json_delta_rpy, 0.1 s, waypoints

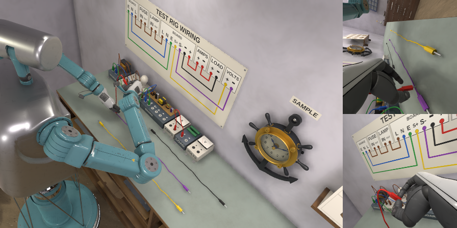R 488 14 251, 2 87 -50, 100 0 5, 1, tips 17 35 106, 19 56 108, 6 45 65. L 462 65 46, 52 -6 -85, -1 100 -7, 12, tips 15 -28 125, 15 -66 126, 7 -43 74. Base. Camera -82 -793 1136, 52 44 -73, 74 -65 13

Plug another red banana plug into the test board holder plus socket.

{"right": {"position": {"x": -0.2, "y": 0.1, "z": 0.2}, "grip": 0.00, "thumb": {"thumb_x": 0.2, "thumb_y": 2.8, "thumb_z": -1.4}, "index": {"index_x": 0.2, "index_y": -3.3, "index_z": -1.7}, "middle": {"middle_x": 0.0, "middle_y": 0.0, "middle_z": -0.1}}, "left": {"position": {"x": 0.9, "y": 0.1, "z": -1.7}, "grip": 0.12, "thumb": {"thumb_x": -0.2, "thumb_y": 0.2, "thumb_z": 0.0}, "index": {"index_x": -0.2, "index_y": -0.2, "index_z": 0.0}, "middle": {"middle_x": 0.0, "middle_y": -0.2, "middle_z": -0.2}}, "base": {"forward": 0.7, "left": 0.3, "turn_left": 0.0}}
